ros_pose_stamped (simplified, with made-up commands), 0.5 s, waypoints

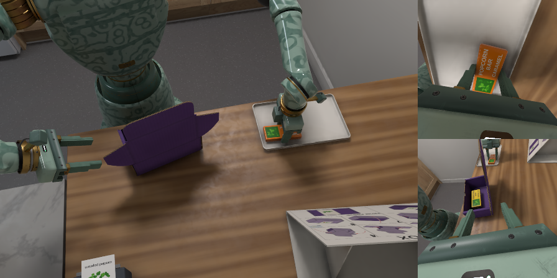R 594 -169 196, -4 82 -57, 100 6 1, 60. L 644 353 19, -2 -1 -100, 95 -31 -1, 50. Base. Camera 1046 -54 876, -47 19 -86, 40 92 -2
right_pose: {position: {x: 0.5945, y: -0.1689, z: 0.1962}, orientation: {x: -0.608, y: -0.646, z: -0.321, w: 0.332}}
right_gripper: {position: 0.0597}
left_pose: {position: {x: 0.6437, y: 0.3528, z: 0.0189}, orientation: {x: 0.811, y: 0.585, z: -0.010, w: 0.001}}
left_gripper: {position: 0.0499}
base: {forward: 0.0000, left: 0.0000, turn_left: 0.000}

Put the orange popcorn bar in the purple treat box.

right_pose: {position: {x: 0.5945, y: -0.1691, z: 0.1959}, orientation: {x: -0.608, y: -0.646, z: -0.321, w: 0.332}}
left_pose: {position: {x: 0.6441, y: 0.3522, z: 0.0347}, orientation: {x: 0.810, y: 0.586, z: -0.011, w: 0.000}}
left_gripper: {position: 0.0469}
base: {forward: 0.0002, left: -0.0003, turn_left: 0.000}
